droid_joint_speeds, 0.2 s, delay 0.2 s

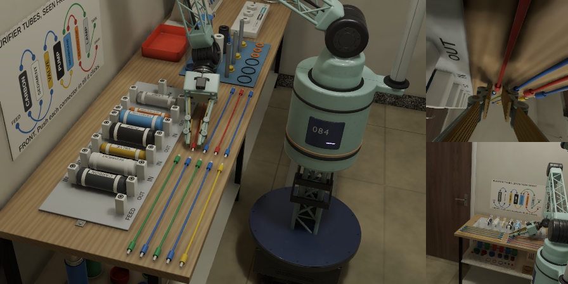R joints 83 57 141 98 62 -21, 378 -413 25, 86 14 -49, -16 99 0, 24. Torso joints 155. Base. Camera 1765 -29 1075, -79 -18 -59, -26 96 5

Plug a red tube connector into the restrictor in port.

[0.00, 0.00, -0.01, -0.01, -0.01, 0.01, 0.95, 0.000, 0.000, 0.000, 0.00]
